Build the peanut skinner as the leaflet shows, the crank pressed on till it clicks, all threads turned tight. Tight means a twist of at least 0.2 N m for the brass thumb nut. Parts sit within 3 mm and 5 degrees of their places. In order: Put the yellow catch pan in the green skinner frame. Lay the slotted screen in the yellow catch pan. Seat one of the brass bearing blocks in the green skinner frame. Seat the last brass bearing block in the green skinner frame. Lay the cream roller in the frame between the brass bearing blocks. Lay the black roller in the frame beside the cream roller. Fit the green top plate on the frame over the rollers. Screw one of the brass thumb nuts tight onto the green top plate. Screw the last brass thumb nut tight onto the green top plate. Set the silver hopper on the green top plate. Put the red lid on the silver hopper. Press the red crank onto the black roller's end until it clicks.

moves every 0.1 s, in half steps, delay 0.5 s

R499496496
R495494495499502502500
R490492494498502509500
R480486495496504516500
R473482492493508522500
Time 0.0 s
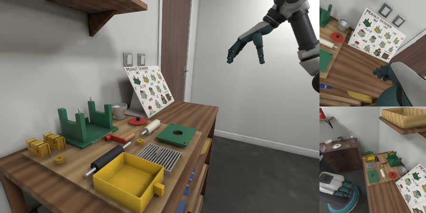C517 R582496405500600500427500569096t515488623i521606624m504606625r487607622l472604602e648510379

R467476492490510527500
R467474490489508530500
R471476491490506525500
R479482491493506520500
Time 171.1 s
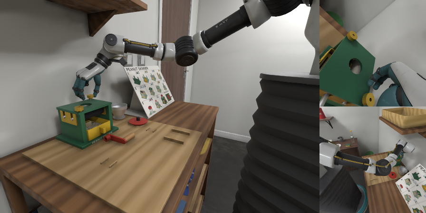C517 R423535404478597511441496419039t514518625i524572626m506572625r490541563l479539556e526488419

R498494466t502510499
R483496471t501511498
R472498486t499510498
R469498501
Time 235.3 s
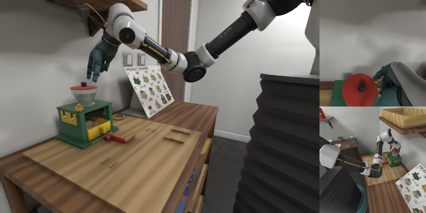C517 R438515387474595481439499579046t515505625i515589626m506543574r490540566l479539560e532504408

R553578474511474485500i500495500r500500501
R544584479511474485500t500499500i500499500m500500501r500500501
R533584484509476487500t500506499i500495499m500500499r500500499l500501499
R524574488510480489500t500501500i500498500m500500501r500500499l500501500
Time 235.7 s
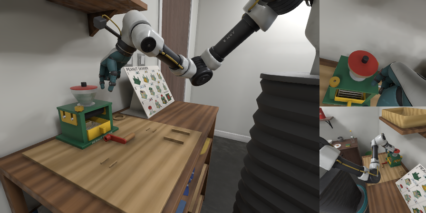C517 R453523381485598485428500569026t515519625i515576626m506543574r490540566l479539560e540509411

R516558490508486490500t500505499i500494499m500500499r500500498l500501499
R511540493504490493500t500499500i500502500m500500501r500500501l500500501
R505524495501494498500r500500501
Rr500500501
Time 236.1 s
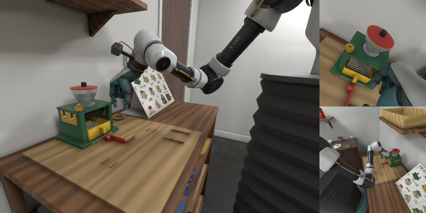C517 R464539376498600491417503556023t515520624i515572625m506544574r490540567l479538560e551517408

hold
Rl501500500
hold
hold
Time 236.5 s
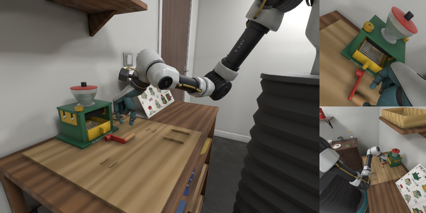C517 R468552375505600496412506546017t515524624i515568625m506544573r490540565l478539559e556522403

hold
R500498498
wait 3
R501510498
R501524498502498500500
R504542499
R506548499
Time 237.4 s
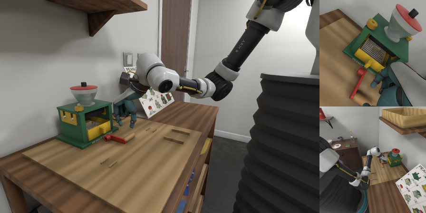C517 R468554374506600497411507545020t515522624i515571625m506544574r490540566l479539560e557522403

R506546499
R503534497
R503522497
R501512498
hold
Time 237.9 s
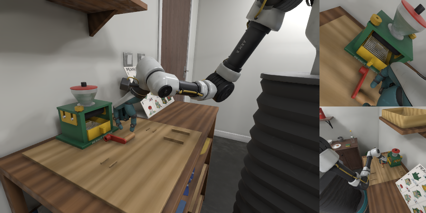C517 R468558374506600497411506545020t515522624i515571625m506544574r490540566l479539560e559523401

hold
hold
Rt500504500i500497500
hold
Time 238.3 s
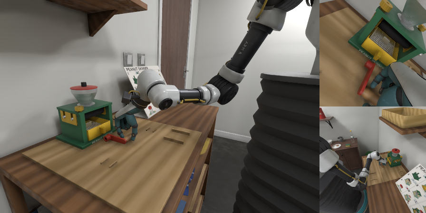C517 R469566374506600497411507545020t515522624i515571625m506544574r490540566l479539560e561525399

Ri500497500
Rt500503500i500497500
Ri500497500
Rt500503500i500497500
Rt500503500i500497500
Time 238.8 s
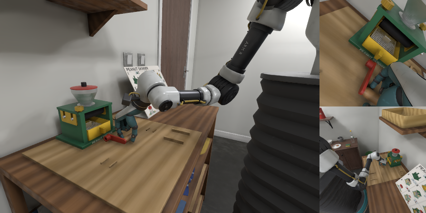C517 R469567374506600497411506545018t515524624i515570625m506544574r490540566l479539560e561525399

Ri500497500
Rt500503500i500497500
Ri500496500
Rt500501500i500499500
Rt500505498i500494498m500500499r500500498l500500499
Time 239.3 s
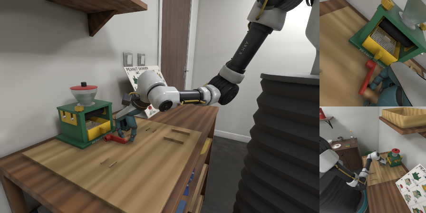C517 R469567374506600497411506545012t515528624i516566625m506544574r490540566l479539560e561525399

Rt501511497i501489496m500500497r500500497l500500497
Rt501513496i502487496
R503496497m500500497r500500497l501500497
R509496496m500500497r500500497
R516496492m500500497r500500497l501501498
R522496488m500500497r500500497l500500498
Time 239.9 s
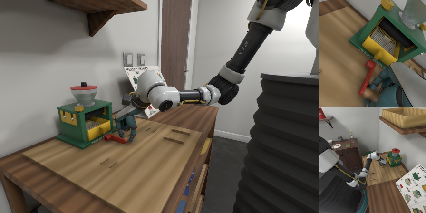C517 R469567374506600497411506545008t515530624i515563625m506544574r490540565l479539559e561525399

R525496485
R525498485m500500497r500501497l500500498
R525498485
R526498487m500500497r500501498l500501498
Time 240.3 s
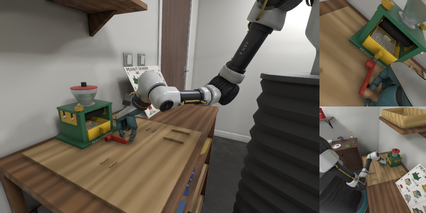C517 R470567374506600497411506545007t515531624i516563625m506544570r490540562l479539556e562525399

R524496488
R520496489m500501498r499501499
R513498493
Rm500501499l500501499
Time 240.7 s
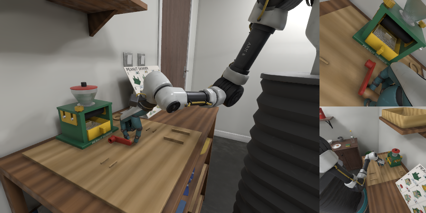C517 R474567371506600497411506545007t515531624i516563625m506544566r490540559l479540553e566527397

Rr500501499
R500496498
hold
Rt501509498i501491498
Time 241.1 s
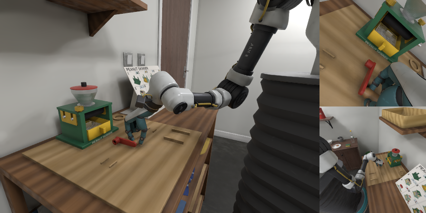C517 R479567369506600497411506545007t515531624i516563625m506544564r490541557l478541552e570528396

Rt500503499i500497499
R501496498t500499500i500501500
Rt500497500i500503500
Rt500495500i500505500
Rt500493500i500506500m500499505r500500503l500499504
Rm500500506r500499504l500499503
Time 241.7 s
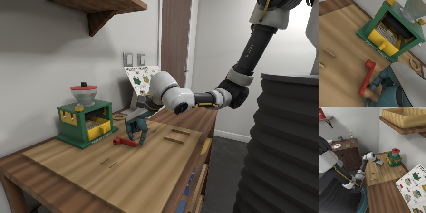C517 R479567369506600497411506545008t515531624i516563625m506545563r490542556l478542551e570528396

Ri499503500m500500506r500498507l501498506
Rm500500506l500500503
R500494498t500500501m500499505r500499504l500500503
R500492498m500500502r500500502l500500502
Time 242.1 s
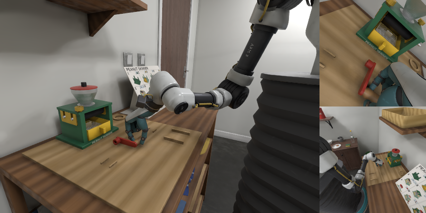C517 R479567369506600497411506545013t515528624i516566625m506545563r490542556l478542551e570528396

R500484498m500500502r500500502
R500478498
R491468498500500502500r500500501l501500501
R481462499501500504500
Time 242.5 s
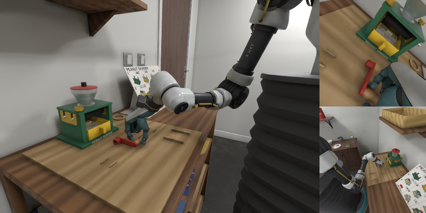C517 R479567369506600497411506545020t515523624i515571625m506544570r490540563l478540557e570528396

R462458497504500509500l501499501
R450460496507500513500
R441466494508500515500
R443474496507500513500
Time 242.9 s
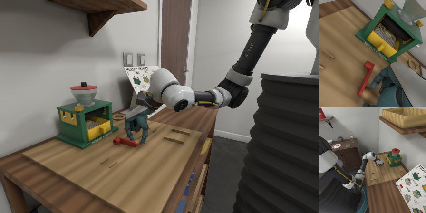C517 R479565369506600497411506545020t515523625i515571625m506544574r490540565l478540559e569528396

R454482497505500511500
R470486497504500509500
R487492497
hold
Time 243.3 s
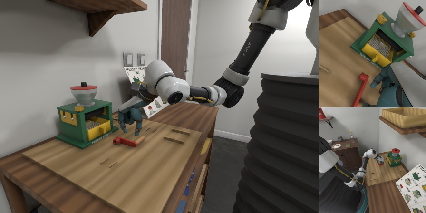C517 R472557369500600500411500545020t515523625i515571625m506544574r490540566l479539560e564527394

hold
hold
hold
R500510500
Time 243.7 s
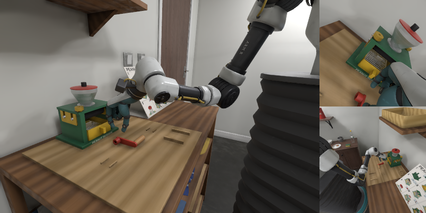C517 R462554369493600504411492545020t515523625i515571625m506544574r490540566l479539560e558526391

R500526500
R500542500
R500548500500498500500
R498544500
R498534500
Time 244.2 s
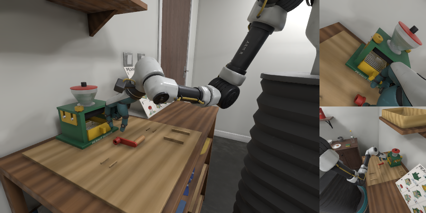C517 R461554369492600504411491545020t515523625i515571625m506544574r490540566l479539560e558526390

R500520500
R502510500
R501502498
hold
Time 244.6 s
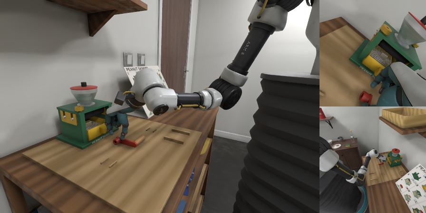C517 R461563369492600504411491544020t515523625i515571625m506544574r490540566l479539560e560527389

hold
R500498500
hold
Rt500506500i500496500
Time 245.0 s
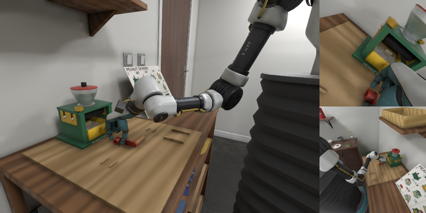C517 R460567369492600504411491544020t515523625i515571625m506544574r490540566l479539560e561527389

hold
Rt500506500i500496500
Rt500505500i500495500
Rt500505500
Rt500505500i500495500
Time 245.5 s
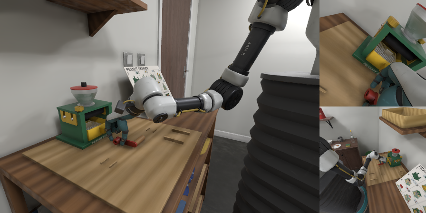C517 R460567369492600504411491544020t515523625i515571625m506544574r490540566l479539560e560527389

Rt500502499i500499500
Rt501511496i502489497m500500499r500500499l500500499
Rt502522492i504479492m500500497r500500497l500500497
Rt503528488i505473488l501500497
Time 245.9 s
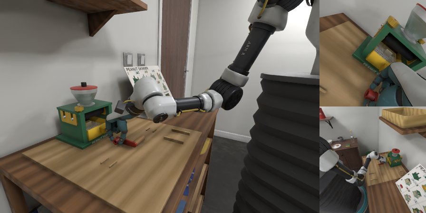C517 R460567369492600504411491544010t515530625i515566625m507544574r490540566l479539560e560527389

R501492498t503527489i504474489m500500497r500500497
R501486498m500500497r500500497l501501497
R501474498m500500497
R502464500m500500497r500500497l500500498
R503448497500500502500i501474489m500500497r500500497l500500498
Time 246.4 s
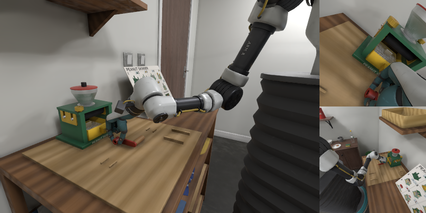C517 R460567369492600504411491544006t515533624i516564625m507544573r490540565l479539559e560527389

R503436497
R510428498503500503500t507527489m500500497r500501498l500501498
R516424498506502507500
R523424502509502512500t511523490m500500497
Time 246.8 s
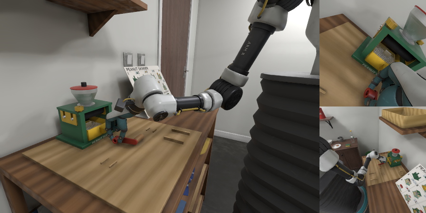C517 R460565369492600504411491544005t514533624i519563625m507544569r490540561l479540555e560527389

R525424510512502516500t512523490i497478489m500501498r499501499l500501499
R525432525515504519500
R518442541516504525500t512524489r500501499l500501499
R510456557519504526500t503518492i503485493r500501499
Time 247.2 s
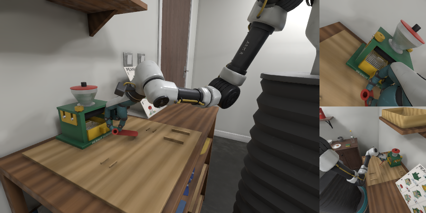C517 R461554369490599505411489544000t511537623i524558624m507544566r491540558l479540553e559526391

R497470569519504526500t500497503i499507504m500498512r500499509l501498508
R486486576519506526500t500497503
R476500576519504526500t501499503i499504503
R473510566516504523500t500502501i500498501
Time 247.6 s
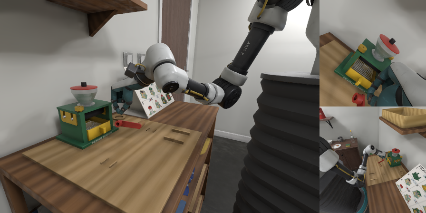C517 R465539372480597512413477544000t515543621i517552621m507545563r490541557l478541551e561527393

R482508535510502514500i500496500l500500501
R494502510t500502500i500494500
Rt501503499i501494499
Rt502515494i503485494m500500498r500500498l500500498
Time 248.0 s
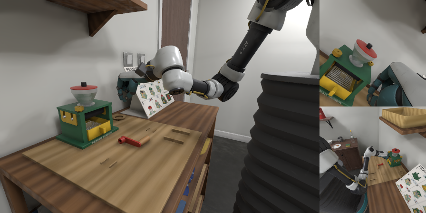C517 R464533386464590525421456543000t515541623i516557625m507543572r490540563l479539557e565522408

R500500494500500498500t501512495i502489495
R501506489497500495500t501499499i500501499r500500499l500500499
R503512479494500491500t500483500i498514500m500500501r500500501l500500501
R506522468488502486500t500478500i498518500r500500502
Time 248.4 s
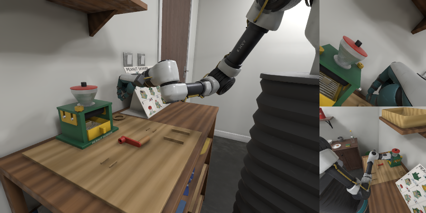C517 R460534395455583532427445540000t515542625i516555626m507543575r490540566l479539560e565518416

R507530455484502479500
R509538444481502474500t500491500
R509542438479502472500
R511546435476502471500
